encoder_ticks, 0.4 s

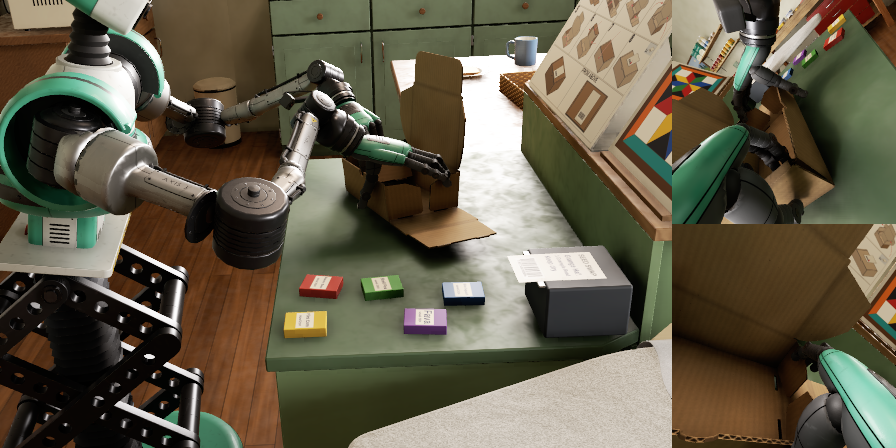R joints 82 34 -74 112 25 -88 76, 580 -54 53, 26 -2 -96, 96 -9 26, 96, tips 15 -29 113, 22 122 114, 4 123 115, -13 123 111, -29 119 91. L joints 46 44 -26 106 86 -69 -44, 534 121 42, 21 -24 -95, -23 93 -28, 34, tips 15 -22 124, 24 -71 125, 6 -71 125, -9 -39 64, -22 -39 60. Torso joints 182. Base. Camera 336 -1266 567, 9 90 -42, 99 -12 -5
2979,2436,1201,3323,2334,1049,2918,96,15,-29,113,22,122,114,4,123,115,-13,123,111,-29,119,91,2570,2545,1757,3255,3031,1263,1543,34,15,-22,124,24,-71,125,6,-71,125,-9,-39,64,-22,-39,60,182,0,0,2048

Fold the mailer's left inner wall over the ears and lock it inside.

2991,2369,1202,3248,2315,990,2953,96,15,-28,113,21,122,113,4,122,115,-13,123,111,-29,119,91,2566,2541,1753,3249,3031,1263,1540,34,15,-23,124,24,-71,125,6,-72,125,-10,-39,69,-21,-39,60,182,0,0,2048
